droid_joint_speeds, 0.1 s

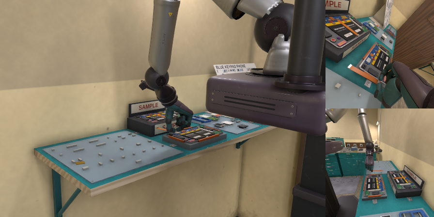R joints -15 55 -8 113 122 -35 -23, 431 -59 49, 0 1 -100, -3 -100 -1, 1, tips 18 34 106, 19 57 108, 6 44 65, -10 41 58, -22 41 52. Torso joints 827. Base. Camera -255 677 355, 70 -68 -21, -69 -72 3

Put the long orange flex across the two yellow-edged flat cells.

[0.15, 0.13, -0.60, 0.26, -0.66, 0.69, 0.30, 1.00, 0.000, 0.000, 0.000, 0.000, 0.000, 0.000, 0.000, 0.000, 0.000, 0.000, 0.000, 0.000, 0.000, 0.000, 0.000, 0.002, 0.000, 0.000, 0.00]
